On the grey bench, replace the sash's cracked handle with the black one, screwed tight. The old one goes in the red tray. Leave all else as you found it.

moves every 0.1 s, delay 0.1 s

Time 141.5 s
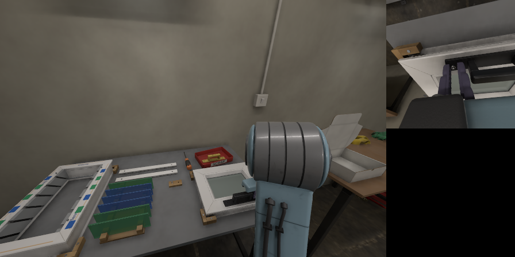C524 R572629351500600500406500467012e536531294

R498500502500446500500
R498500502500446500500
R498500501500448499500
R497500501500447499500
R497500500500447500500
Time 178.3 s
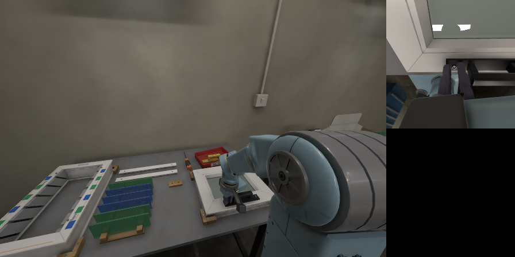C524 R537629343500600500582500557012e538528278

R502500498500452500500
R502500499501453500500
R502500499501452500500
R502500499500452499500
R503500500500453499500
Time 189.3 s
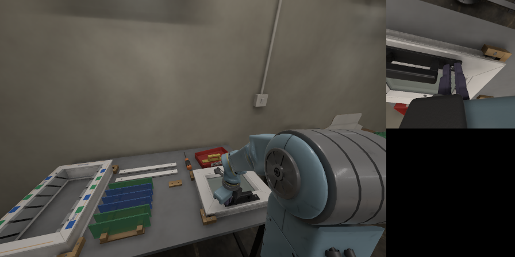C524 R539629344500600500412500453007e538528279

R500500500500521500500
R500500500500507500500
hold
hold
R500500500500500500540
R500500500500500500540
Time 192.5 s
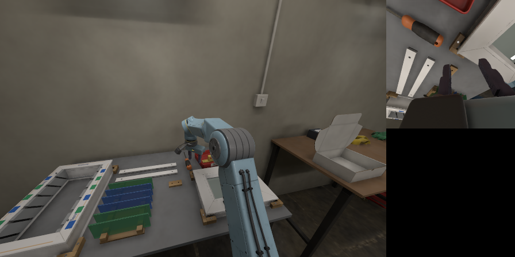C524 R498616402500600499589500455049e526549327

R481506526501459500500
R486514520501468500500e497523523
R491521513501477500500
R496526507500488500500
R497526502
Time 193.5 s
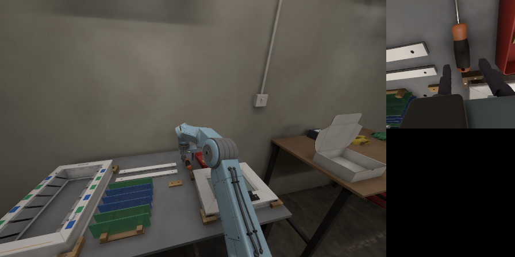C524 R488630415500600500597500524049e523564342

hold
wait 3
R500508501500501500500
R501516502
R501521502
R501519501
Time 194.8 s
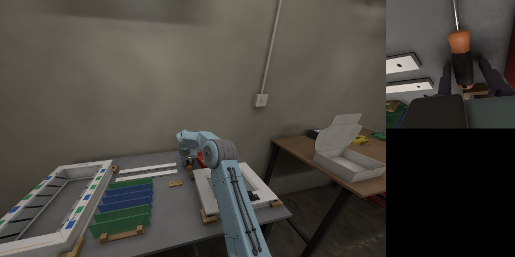C524 R490641416500600500597500523049e524567345

R501500501
hold
hold
R500500500500500499460
R500500500500500500460
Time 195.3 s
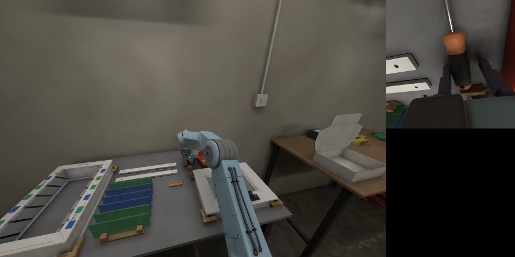C524 R490641416500600500597500523046e524567345

R500500500500500500460
R500500500500500500464
hold
hold
hold
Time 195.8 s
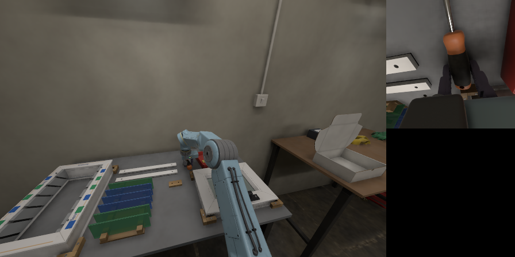C524 R490641416500600500597500523033e524567345

hold
R500489500
R499477499500501500500
R496468494499504500500
R491466489498507500500
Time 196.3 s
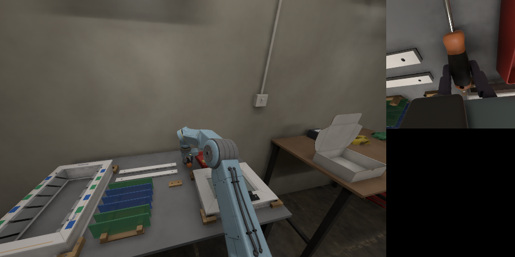C524 R490632415500600500598500521032e523564343

R484471480496513499500
R476479473495520499500
R469487469494525500500
R466490469493528501500
R465491471492530502500
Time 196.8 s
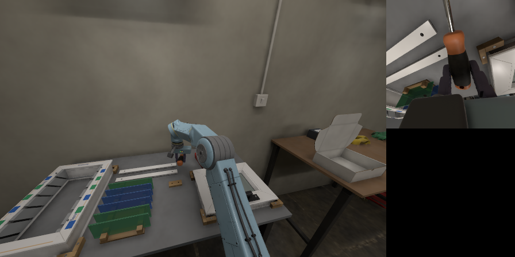C524 R478622403499600492599500487032e518559336

R466491476492531503500
R469491481492531504500
R472491484493531504500e496497495
R477491488493531505500e499495494
R482490492494530506500e500492492
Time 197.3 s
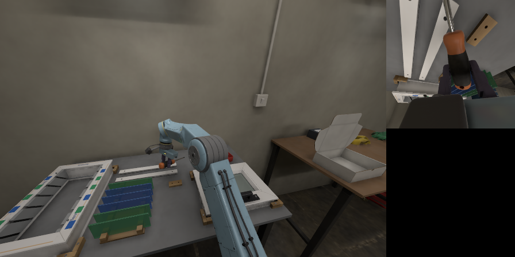C524 R461617392485597483575500434032e511557332

R486490494495531507500e503489489
R491491497496530507500
R498493499496528509500
R505496500496524511500
R513500502496514514500
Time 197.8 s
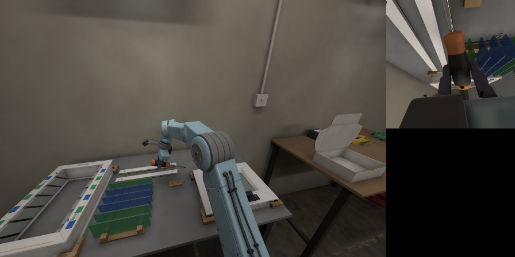C524 R456613389463592489529500404032e514551326

R517504503496507516500
R519506504497503514500
R516505503498500511500
R513505503499499506500
R511505502499500502500
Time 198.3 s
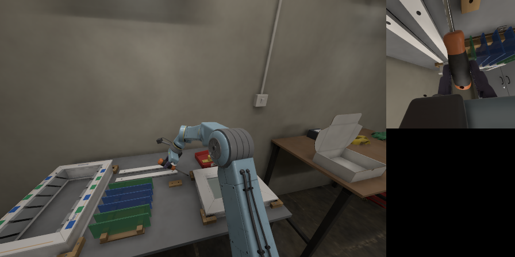C524 R465616391440579489519500402032e527548326

R506502500
R502501500
hold
hold
R503498501500499498500
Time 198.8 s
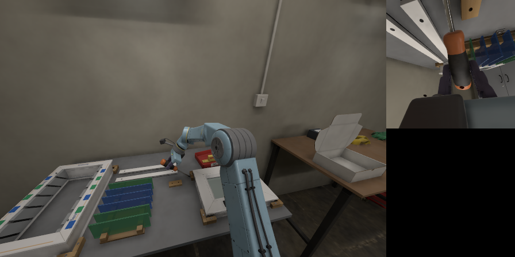C524 R466616391439579488519500402032e528548326

R505496502501500496500
R508493502502500493500
R511491502502500490500
R512491503502500489500
R512491502503499490500
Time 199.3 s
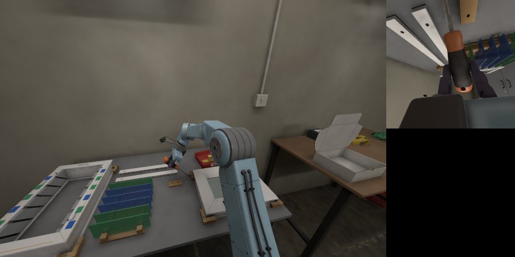C524 R470613392448585490519499402032e526547325

R512491502503499490500
R512492502502500490500
R512493503502501489500
R514493503502501488500
R515493503502500488500
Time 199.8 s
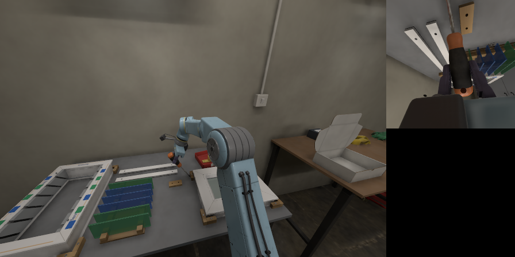C524 R476609393463593493519501402032e524546322

R515494503502500488500
R516494503502500488500
R515495503502500488500
R516495503503500487500
R516495503503500487500
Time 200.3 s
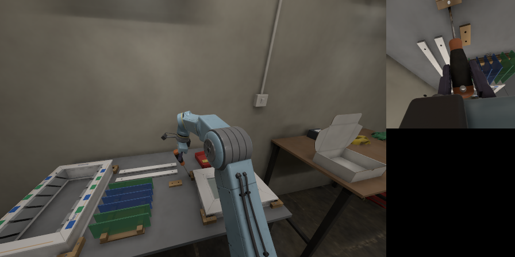C524 R483605395480598496519500402032e522545321

R516496503503500487500
R516497504502500488500
R516497504502500488500
R516498503503500488500
R514498502503500489500
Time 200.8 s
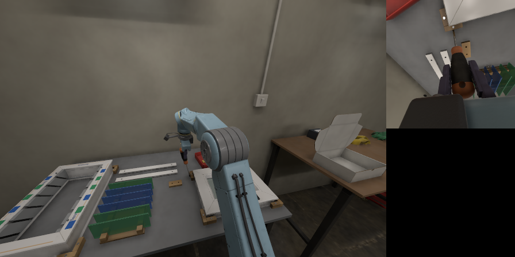C524 R491603396499600500519500402032e520545320

R512499502502500490500
R508500502
R503500501
hold
hold
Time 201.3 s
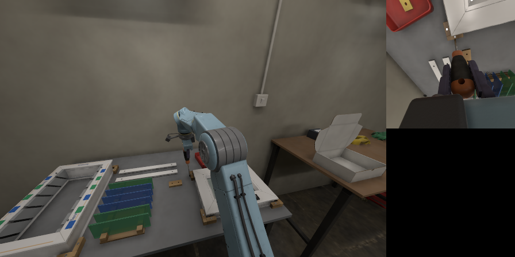C524 R494603397507600501519500402031e518545319

R500499500
R499497499
R498492499
R498487499500500500500
R499482499
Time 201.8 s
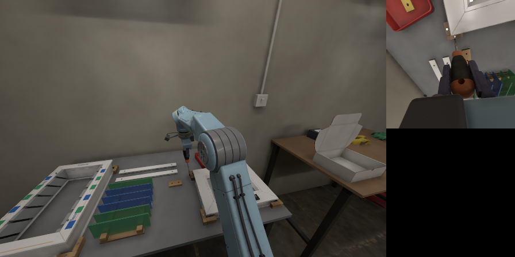C524 R494600396508600502519500402031e518545319

R501477498500498501500
R509474494500491501500
R519476489500481501500
R532482480499469500500
R541489474499460500500
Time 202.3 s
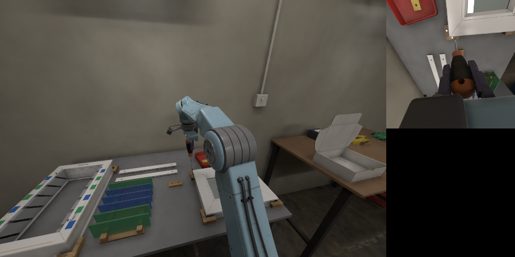C524 R499589393506600503538500408031e521542315

R545492471499457500500
R543494473499460500500
R541495475499461500500
R541495476499462500500
R540496477499463499500
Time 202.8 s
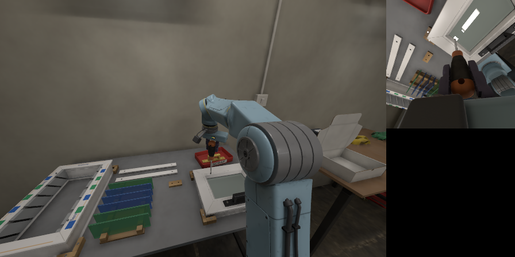C524 R523585378502600505592500460031e535532297

R540496477499464499500
R539495478499464499500
R539495478498465499500
R539496479498466499500
R540496479499465499500
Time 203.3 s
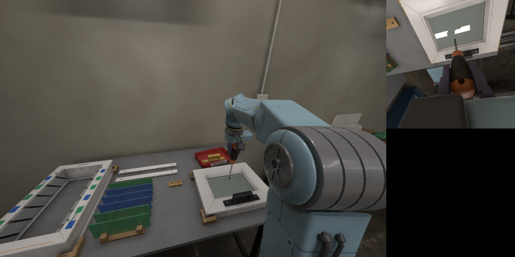C524 R544582366500600502597500525031e540529283

R541496479499464499500
R540495479499465499500
R540496480499465499500
R537496481500467499500
R533496484499472499500
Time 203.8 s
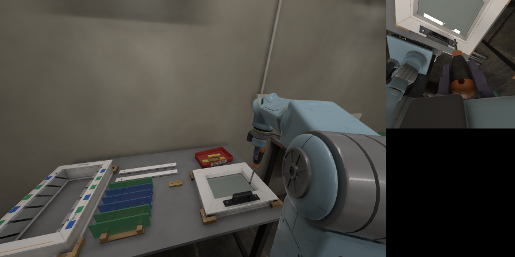C524 R566580354499600501561500579031e542528276

R526497487499478499500
R518498492500484499500
R512498494500490499500
R505499498500495499500
R501500500500498500500
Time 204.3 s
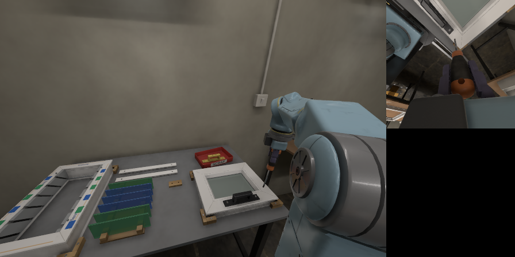C524 R577579349500600500533500594031e543528274

hold
hold
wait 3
R492501498
R485503496
R483508496
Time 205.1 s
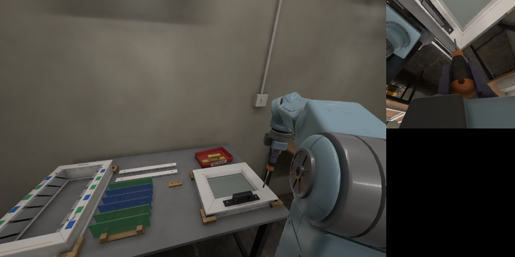C524 R574580348500600500533500595031e542528272

R487514497
R492517498
R497517499
R500514501
R500509500
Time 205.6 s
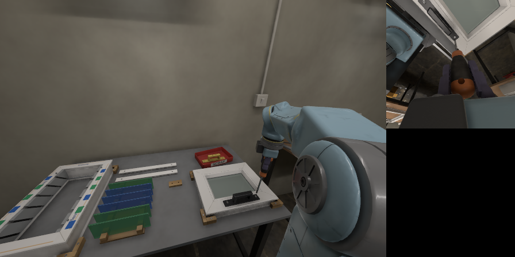C524 R570587347500600500533500595031e541528271

R500504500
hold
hold
R500501500
R500502500
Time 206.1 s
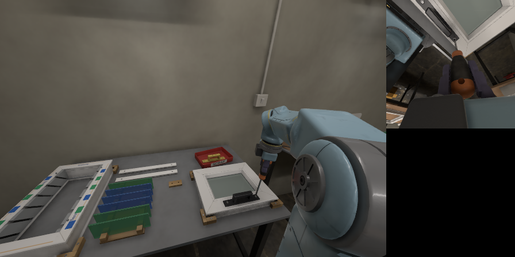C524 R570589347500600500533500595031e541528271

R500503500
R500505500
R500505500
R500505500
R500500500
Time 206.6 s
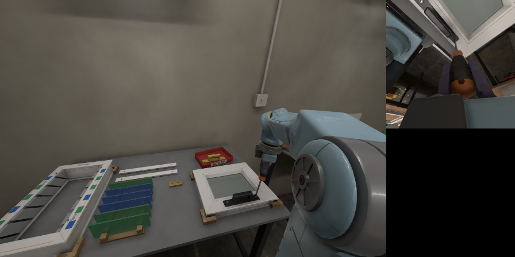C524 R570591347500600500533500594031e541528271

hold
hold
hold
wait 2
R500501500500504501500
R499503501500509501500
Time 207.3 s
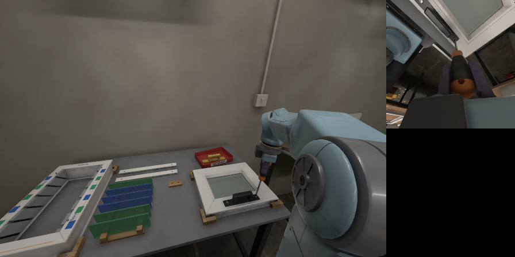C524 R570591347500600500533500595031e541528271

R498503501500515500500
R497503502500521500500
R497503503500526501500
R497502504500530501500
R497502504500532500500
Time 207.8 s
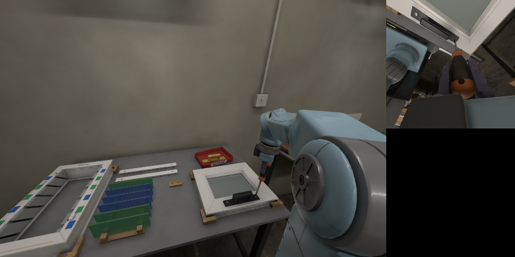C524 R569591348500600500561500579031e541528272

R497502504500533500500
R498503505500533501500
R499503505500533501500
R499503505500533501500
R500503505501533501500
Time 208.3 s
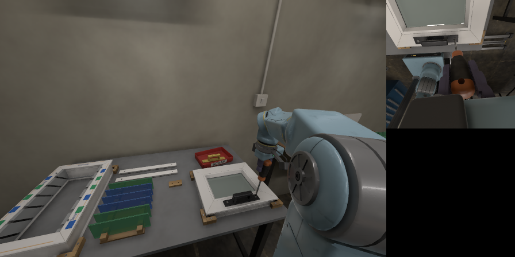C524 R567591350500600500595500531031e542528273

R501503505501533501500
R501503506500533501500
R502503506500534500500
R502503505501533500500
R503503504501534500500
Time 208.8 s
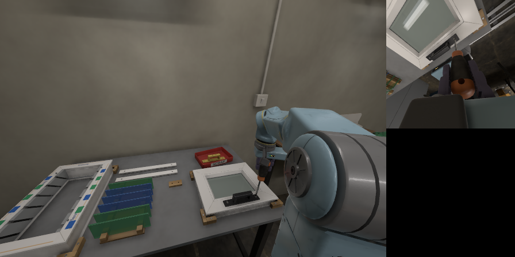C524 R568591353500600499594500465031e542528276

R504503504501533500500
R503503503501525500500
R503503502501518500500
R502503502501514500500
R503503502501513500500
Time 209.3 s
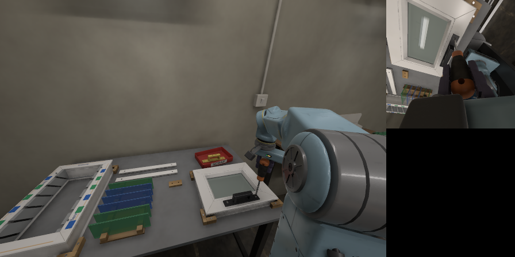C524 R569591354500600499571500429031e543528278

R502503502501513500500
R502503501501514500500
R502503501501513500500
R503503501501513500500
R503503501501514500500
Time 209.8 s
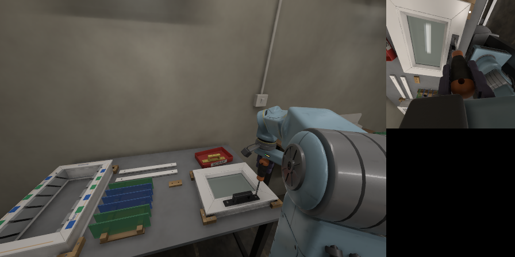C524 R569591354500600499557500418031e543528278

R502503501501514500500
R502503501501513499500
R502503502501513499500
R503503501501514500500
R503503501501514500500
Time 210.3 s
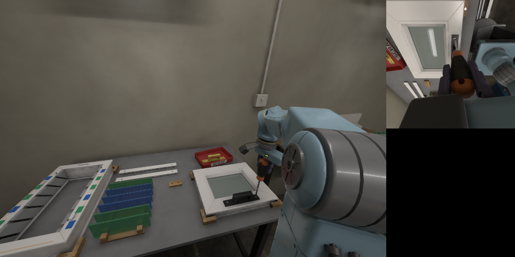C524 R570591355500600499537499407031e543528279

R503503501501514500500
R503503501501514499500
R503503501501514499500
R503503501501514500500
R503503501501514500500
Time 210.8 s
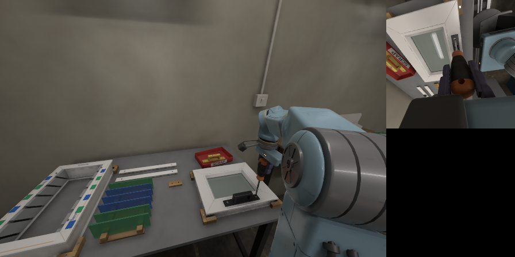C524 R571591355500600500520500402031e543528279

R503503500501514499500
R503503500501515499500
R503503500501515500500
R503503500500514500500
R500500500500498500500
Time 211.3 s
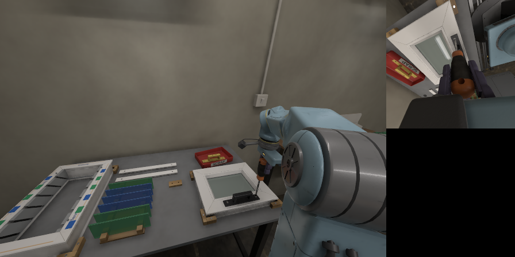C524 R572591355499600500500500400031e543528279

hold
R499500500
hold
hold
hold
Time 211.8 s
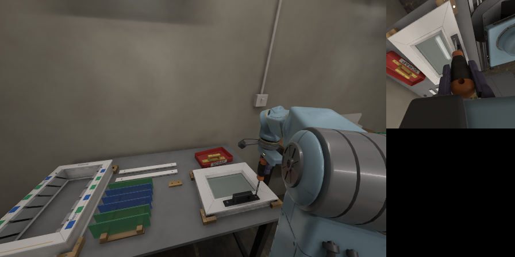C524 R572591355499600500501500400031e543528279

R500498500
R500496500
hold
hold
hold
R500488500
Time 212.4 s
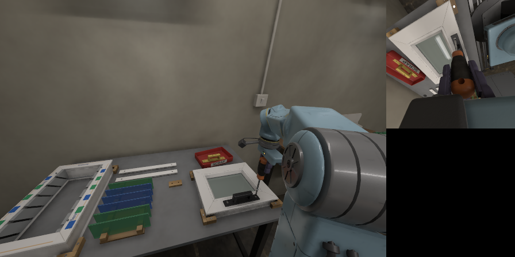C524 R572590355499600500501500400031e543528279

R500477500500499500500
R498474499500494500500
R495478500500487500500
R491485499500477500500
R488492498500466499500
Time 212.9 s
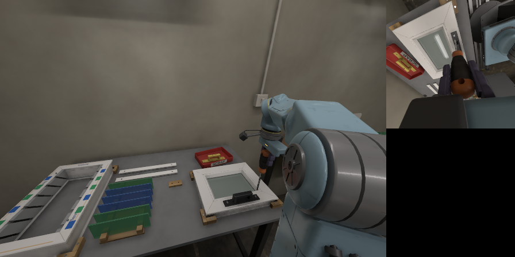C524 R571580355499600500511500401031e543528278

R485497497500458499500
R484499496500454500500
R483500495500450500500
R484500493500450499500
R485500492500450499500
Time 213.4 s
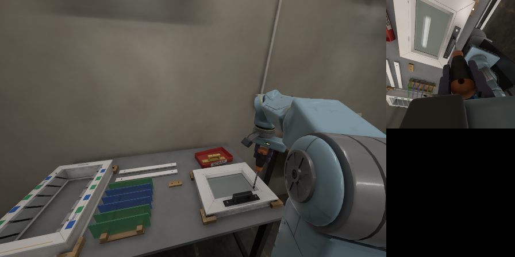C524 R563578353500600500578500438031e541528274

R487500492500450500500
R488500492500450500500
R489500491500449499500
R489500491500451499500
R488499491500450499500
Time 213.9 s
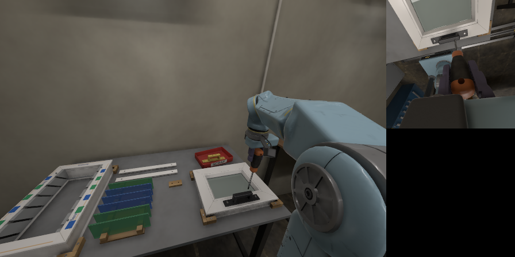C524 R555578348500600500593500537031e540527267

R486499492500451500500
R484500492500450500500
R484500493500454500500
R485500494500459500500
R488500496500467500500
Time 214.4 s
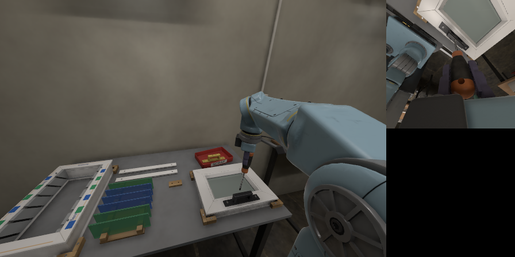C524 R547578344500600500528500596031e540527262

R492500498500477500500
R496502499500486500500
R498503499500492500500
R499502500
hold
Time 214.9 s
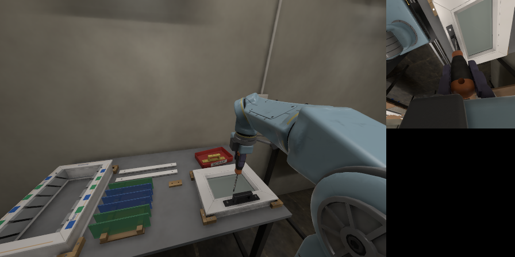C524 R544579343500600500496500600031e540528261

R500500500500500500500
hold
R500500500
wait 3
R493501496
R487504493
R486510492
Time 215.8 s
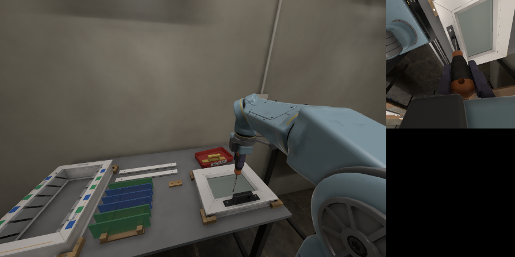C524 R542579342500600500495500600031e540528260

R489515494
R493517496
R498517499
R500514500
R500509500
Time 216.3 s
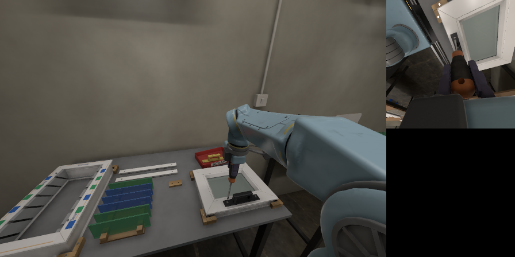C524 R538588340500600500495500600031e540528258

R500504500
hold
hold
hold
R500501500
R500502500
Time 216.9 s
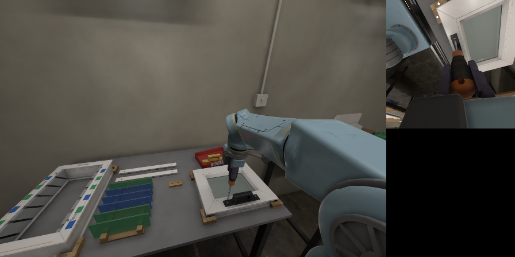C524 R538590340500600500495500600031e540528259

R500503500
R500504500
R500504500
R500505500
R500500500
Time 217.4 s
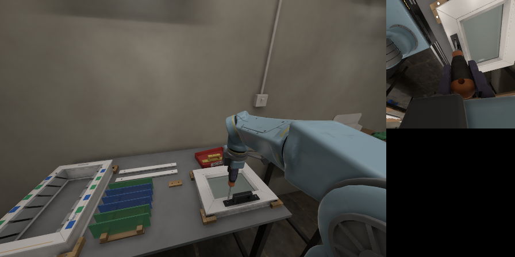C524 R538591340500600501496499600031e540528259

hold
hold
hold
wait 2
R499501500500504500500
R498503500500509500500
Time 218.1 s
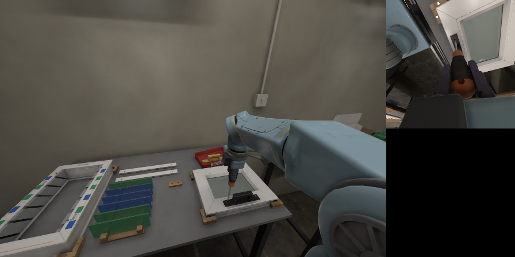C524 R538591340500600500496500600031e540528259

R498503501500515500500
R497503501499521501500
R496503502500527501500
R495503502500532501500
R495503503500534501500
